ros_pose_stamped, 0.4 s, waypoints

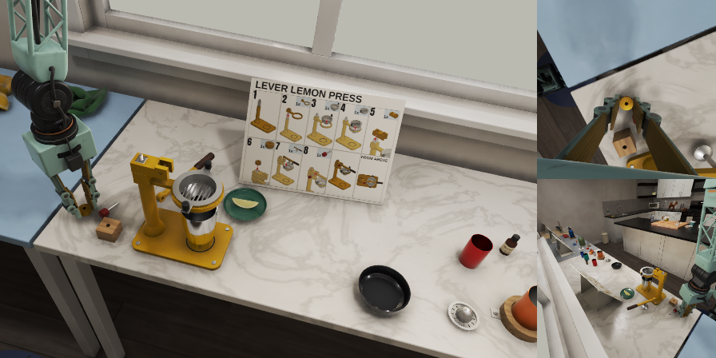R 452 -205 36, 0 -1 -100, 86 -50 0, 30. Base. Camera -138 -768 879, 70 11 -71, 23 -97 8
pose: {position: {x: 0.4520, y: -0.2052, z: 0.0361}, orientation: {x: 0.867, y: 0.499, z: -0.001, w: 0.003}}
gripper: {position: 0.0305}
base: {forward: 0.0000, left: 0.0000, turn_left: 0.000}

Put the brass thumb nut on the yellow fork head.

pose: {position: {x: 0.4517, y: -0.2228, z: 0.1174}, orientation: {x: 0.840, y: 0.542, z: -0.002, w: 0.001}}
gripper: {position: 0.0003}
base: {forward: 0.0001, left: 0.0000, turn_left: 0.000}
